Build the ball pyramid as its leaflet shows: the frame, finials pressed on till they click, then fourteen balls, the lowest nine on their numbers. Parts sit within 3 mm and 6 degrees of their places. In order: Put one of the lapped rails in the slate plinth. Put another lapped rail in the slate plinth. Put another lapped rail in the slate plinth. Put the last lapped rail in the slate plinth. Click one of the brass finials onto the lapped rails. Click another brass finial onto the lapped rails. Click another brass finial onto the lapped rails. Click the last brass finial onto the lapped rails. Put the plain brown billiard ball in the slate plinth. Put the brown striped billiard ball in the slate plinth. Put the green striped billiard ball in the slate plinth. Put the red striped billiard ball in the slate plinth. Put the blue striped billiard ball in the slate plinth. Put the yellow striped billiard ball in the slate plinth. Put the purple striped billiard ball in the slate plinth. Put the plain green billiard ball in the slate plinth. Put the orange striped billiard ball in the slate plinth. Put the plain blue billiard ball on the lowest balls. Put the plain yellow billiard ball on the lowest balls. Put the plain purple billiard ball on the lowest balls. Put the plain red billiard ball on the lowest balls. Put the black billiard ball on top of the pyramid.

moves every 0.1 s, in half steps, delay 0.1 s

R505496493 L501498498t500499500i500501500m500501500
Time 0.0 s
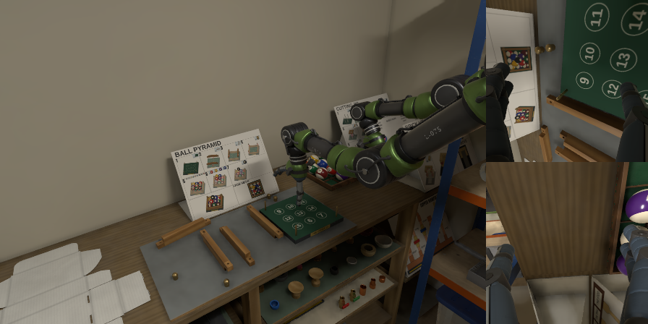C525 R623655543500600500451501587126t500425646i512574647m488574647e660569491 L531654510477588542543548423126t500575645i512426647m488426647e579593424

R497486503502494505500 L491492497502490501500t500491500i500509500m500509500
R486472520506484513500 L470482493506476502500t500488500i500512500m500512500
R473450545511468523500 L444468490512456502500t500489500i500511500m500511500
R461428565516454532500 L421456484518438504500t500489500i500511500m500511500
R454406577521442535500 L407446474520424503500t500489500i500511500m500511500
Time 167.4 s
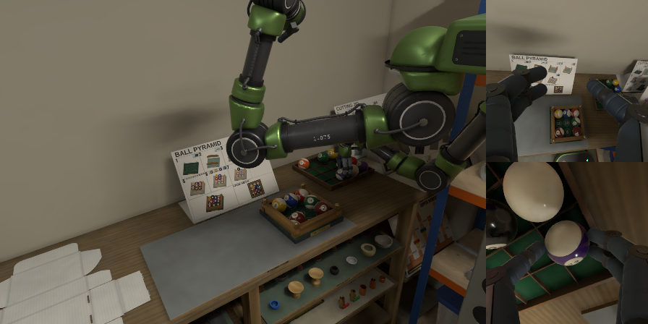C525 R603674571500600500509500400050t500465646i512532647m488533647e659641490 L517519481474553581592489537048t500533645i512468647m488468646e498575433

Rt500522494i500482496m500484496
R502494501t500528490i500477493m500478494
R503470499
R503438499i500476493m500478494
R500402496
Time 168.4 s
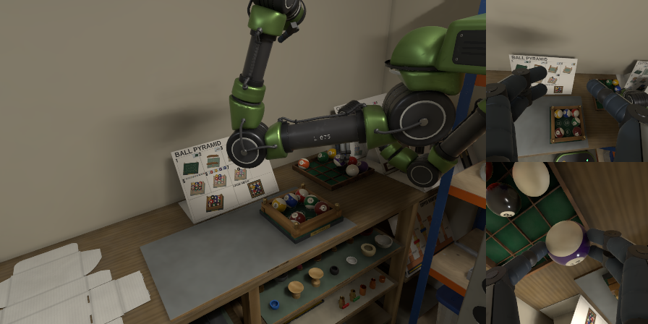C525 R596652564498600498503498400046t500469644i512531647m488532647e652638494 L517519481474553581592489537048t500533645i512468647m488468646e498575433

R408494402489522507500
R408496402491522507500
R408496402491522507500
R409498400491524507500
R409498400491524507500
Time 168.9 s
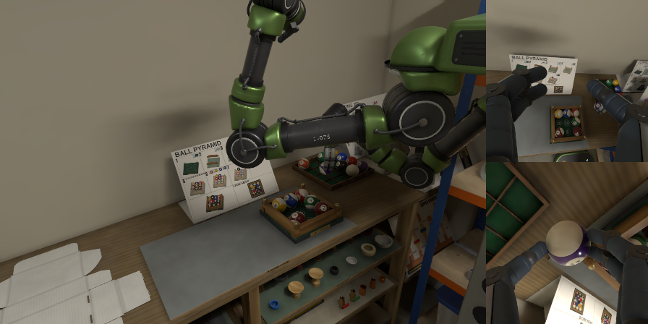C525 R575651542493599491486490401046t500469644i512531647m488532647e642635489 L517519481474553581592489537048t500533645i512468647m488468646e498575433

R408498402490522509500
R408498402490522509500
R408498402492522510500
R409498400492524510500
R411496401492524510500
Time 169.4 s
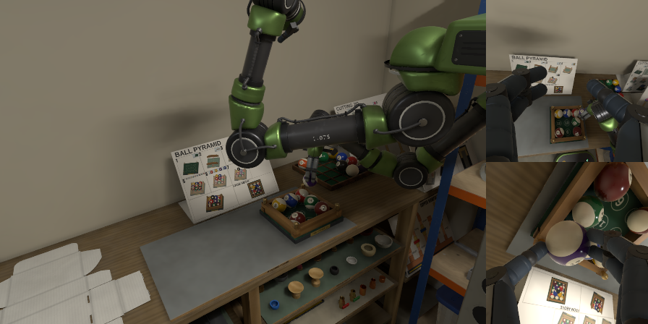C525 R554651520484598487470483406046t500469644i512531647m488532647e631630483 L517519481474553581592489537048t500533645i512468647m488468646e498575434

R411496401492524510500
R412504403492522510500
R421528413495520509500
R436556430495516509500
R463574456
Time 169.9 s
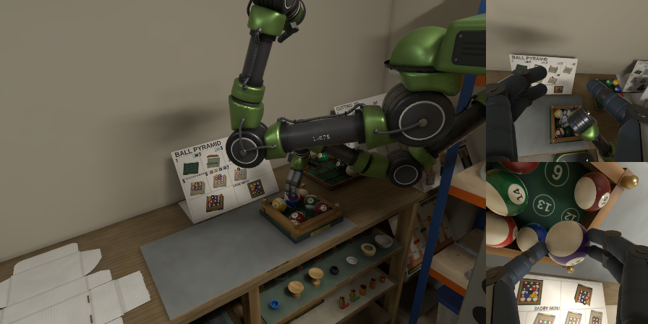C525 R534654499476596486455476414046t500469644i512531647m488532647e621624476 L517519481474553581592489537048t500533645i512468647m488468646e498575434

R486576480499504504500
R500562496499502502500
R504544501
R504522501
hold
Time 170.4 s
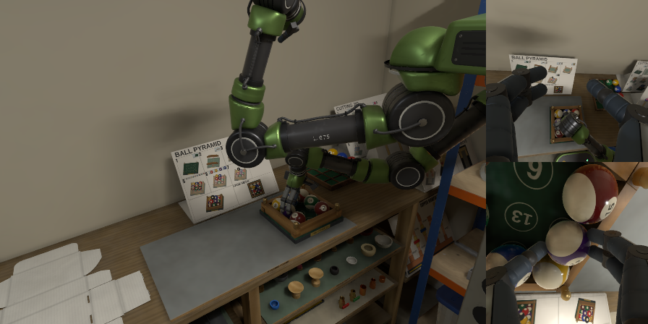C525 R530668495474595485453474416046t500469644i512531647m488532647e621624473 L517519481474553581592489537048t500533645i512468647m488468646e498575434

hold
hold
hold
R503498499500498500500t500519495i500482495m500483496
Rt500507499i500494499m500494499
R503498499t500499500i500501500m500501500
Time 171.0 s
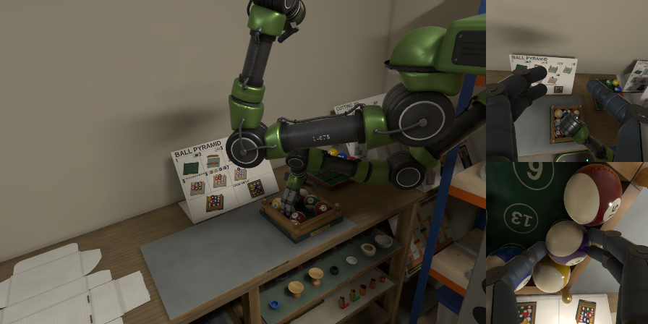C525 R530669495474595485453474416046t500468644i512531647m488532647e621624473 L517519481474553581592489537048t500533645i512468647m488468646e498575434

Rt500498500i500502500m500502500
Rt500497500i500503500m500503500
Ri500503500m500504500
Rt500498500i500503500m500503500
R503494499i500503500
R504470500
R508444507500498500500t500499500
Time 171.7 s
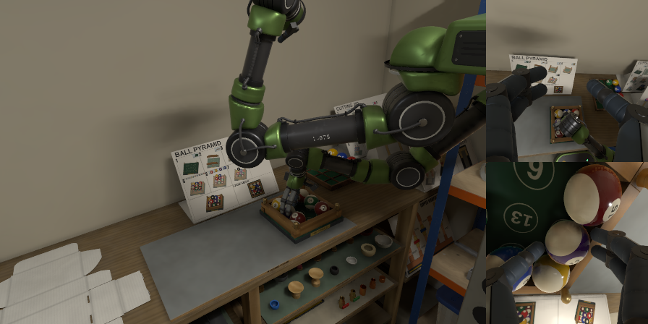C525 R530668495474595485454474415055t500464645i512536647m488537647e621624473 L517519481474553581592489537048t500533645i512468647m488468646e498575434

R524436539503494497500t500498501
R540448577506488496500
R553468605507484492500
R561486617507480492500
R563494619510480491500
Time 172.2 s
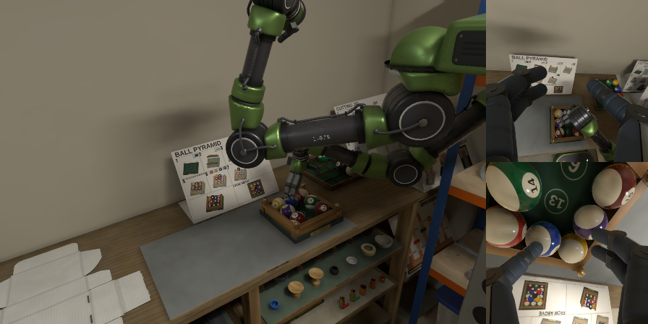C525 R537658509478597486459478411058t500462646i512537647m488537647e622624478 L517519481474553581592489537048t500533645i512468647m488468646e498575434

R564500620510480491500
R563498619512482492500
R563498619511482493500
R563498619511482493500
R564498620511482493500
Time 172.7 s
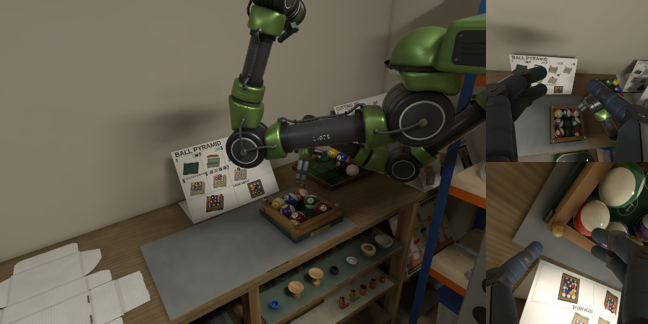C525 R549658533485598490471486405058t500462646i512537647m488537647e627626488 L517519481474553581592489537048t500533645i512468647m488468646e498575434

R564498620511482493500
R564498620511482493500
R563498619513482494500
R563498619513480494500
R563498619513480494500
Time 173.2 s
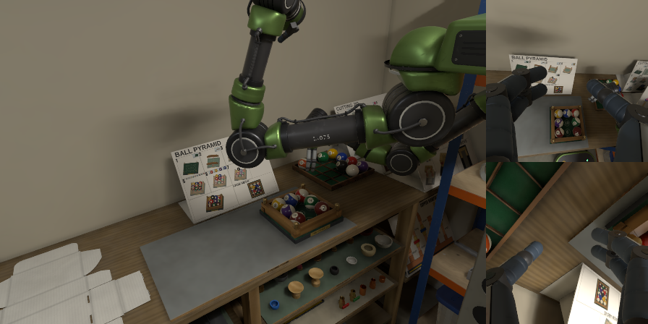C525 R564658563492600497486496401058t500462646i512537647m488537647e633626498 L517519481474553581592489537048t500533645i512468647m488468646e498575434

R564498620513482494500
R564498620512482496500
R565498618512482496500
R565498618514482497500
R565498618514482497500
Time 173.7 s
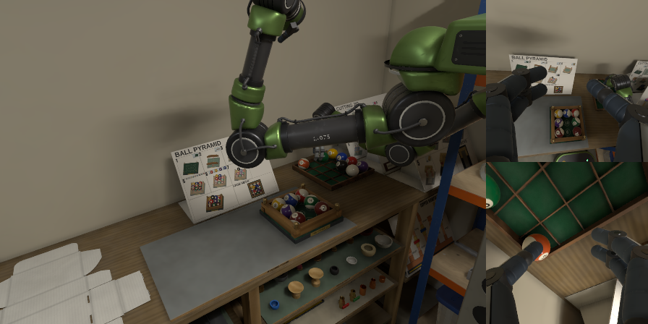C525 R577658591496600504501504400058t500462646i512537647m488537647e637623508 L517519481474553581592489537048t500533645i512468647m488468646e498575433

R563498619514482497500
R563500617513484499500
R559518607511484498500
R550536589511486500500
R532552557
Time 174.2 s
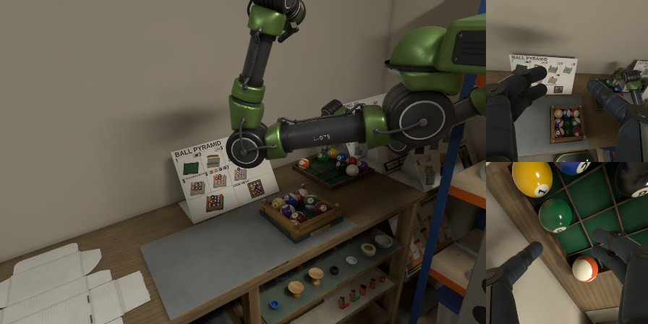C525 R590659617498599513514513402058t500462646i512537647m488537647e643617520 L517519481474553581592489537048t500533645i512468647m488468646e498575433

R517556523
R505538504
R501518496
hold
hold
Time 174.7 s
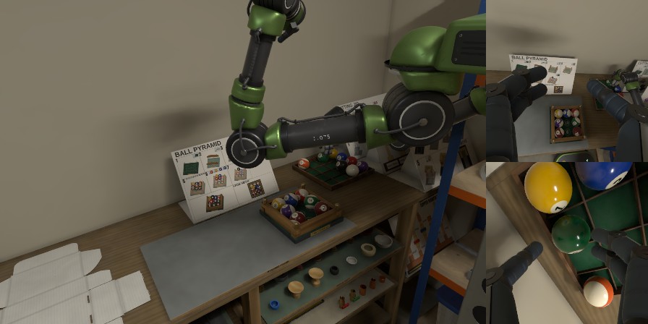C525 R593668622497599515516515403058t500462646i512537647m488537647e644615523 L517519481474553581592489537048t500533645i512468647m488468646e498575433

hold
R503512499
R503524499
R503532499
R503528499
R503520497
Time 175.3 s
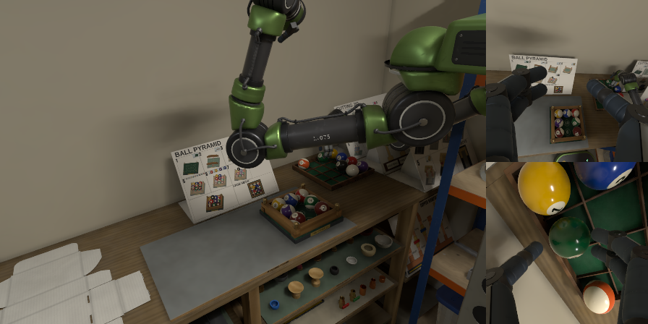C525 R593672622497599515516515403058t500462646i512537647m488537647e644615523 L517519481474553581592489537048t500533645i512468647m488468646e498575433

hold
hold
hold
hold
Rt500509500i500495500m500495500
R503498499500498500500t500510500
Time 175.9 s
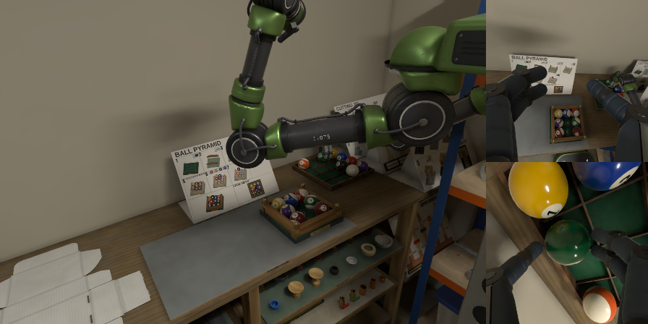C525 R593674622497599515516516403058t500462646i512537647m488537647e644615523 L517519481474553581592489537048t500533645i512468647m488468646e498575433

Rt500505500i500495500m500495500
Ri500499500m500499500
Rt500511497i500491498m500491498
Rt500522493i500484496m500484496
Rt500528490i500478495m500478495
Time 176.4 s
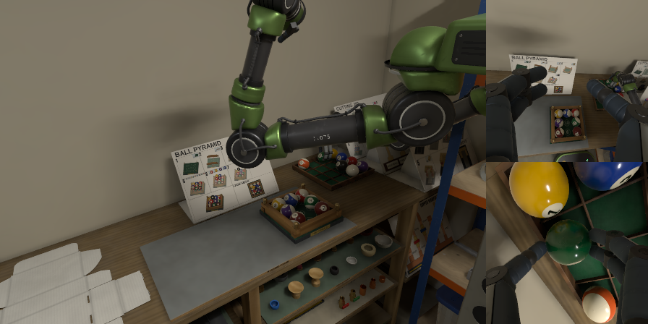C525 R593674622497599515517515403049t500468646i512534646m488534646e644615523 L517519481474553581592489537048t500533645i512468647m488468646e498575433

R503492499m500479495
R503468499t500526491i500477495m500478495
R503438499i500477494m500477494
R502404494
R499384485
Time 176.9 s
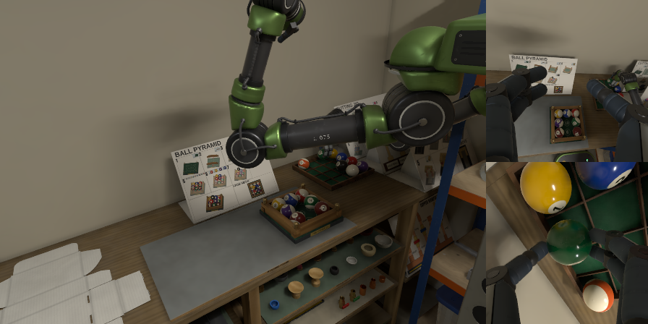C525 R593668622497599515517516403046t500470645i512534647m488533646e644615523 L517519481474553581592489537048t500533645i512468647m488468646e498575433

R487396455496498499500
R476422421492496497500
R466458391488496498500
R460482377486496497500
R460496372484496496500
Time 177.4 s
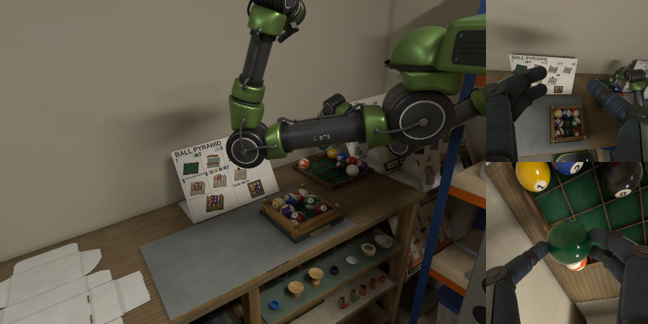C525 R588651608497599511519512403046t500470645i512533647m488533646e643619518 L517519481474553581592489537048t500533645i512468647m488468646e498575433

R458498371484496496500
R458500371486496497500
R458500371486494497500
R458500371486494497500
R458498371484496496500
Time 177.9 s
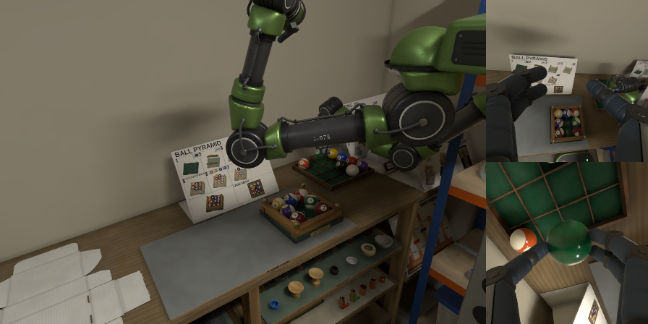C525 R578650579500600501523501403046t500470645i512533647m488533646e640626506 L517519481474553581592489537048t500533645i512468647m488468646e498575433

R458500371484496496500
R458500371486496497500
R458500371486496497500
R458500371486496497500
R457498373486494497500
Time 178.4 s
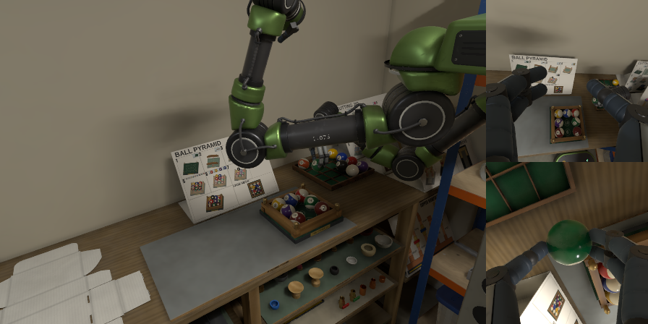C525 R568651551502600491526491404046t500470645i512533647m488533646e637630495 L517519481474553581592489537048t500533645i512468647m488468646e498575433

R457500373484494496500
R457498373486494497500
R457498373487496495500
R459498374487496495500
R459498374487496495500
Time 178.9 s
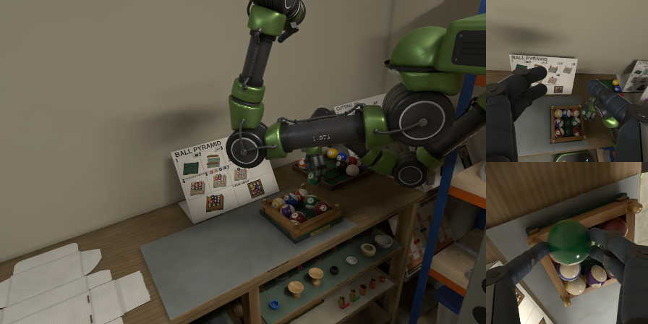C525 R559651522506598482529481406046t500470645i512533647m488533646e633631485 L517519481474553581592489537048t500533645i512468647m488468646e498575434

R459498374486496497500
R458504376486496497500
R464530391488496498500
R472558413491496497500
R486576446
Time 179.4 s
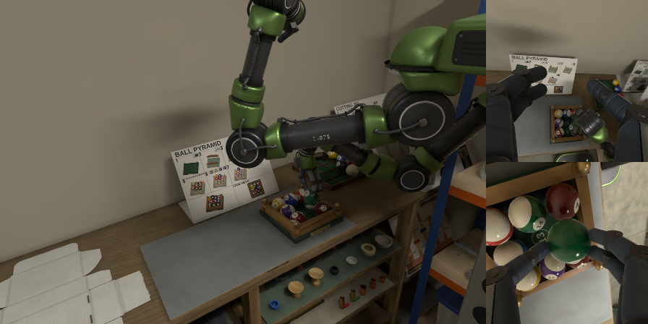C525 R549654495509596473532471410025t500481642i512523644m488523644e627629476 L517519481474553581592489537048t500533645i512468647m488468646e498575434

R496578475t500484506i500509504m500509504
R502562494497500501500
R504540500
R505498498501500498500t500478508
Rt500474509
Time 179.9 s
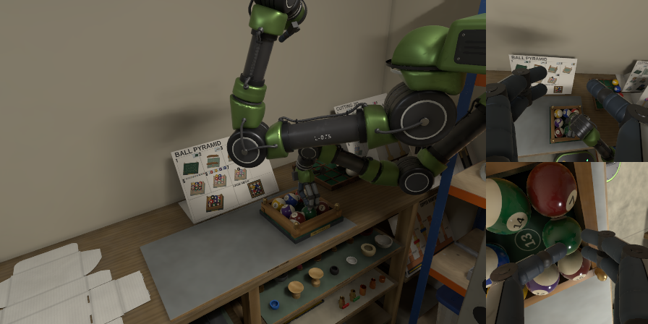C525 R547663491509595471532470410017t500491637i512525646m488525646e628630474 L518519481474553581592489537048t500533645i512468647m488468646e498575434

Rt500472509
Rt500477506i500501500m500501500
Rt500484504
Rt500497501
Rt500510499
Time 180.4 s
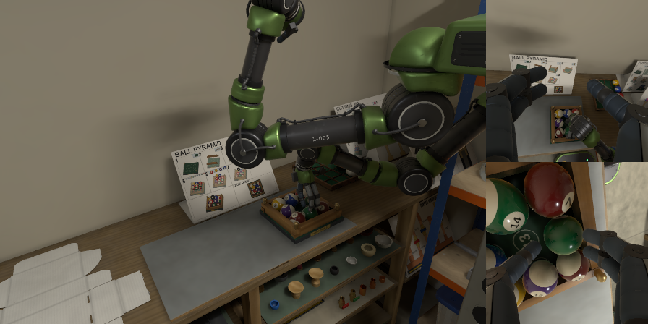C525 R547663491511595472532470410052t500458648i512527647m488527647e628630473 L517519481474553581592489537048t500533645i512468647m488468646e498575434

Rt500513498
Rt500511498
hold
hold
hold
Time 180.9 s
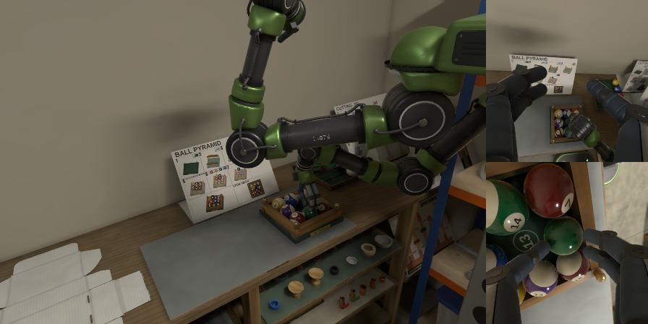C525 R547663491511595472532470410039t500471646i512527647m488527647e628630473 L517519481474553581592489537048t500533645i512468647m488468646e498575434

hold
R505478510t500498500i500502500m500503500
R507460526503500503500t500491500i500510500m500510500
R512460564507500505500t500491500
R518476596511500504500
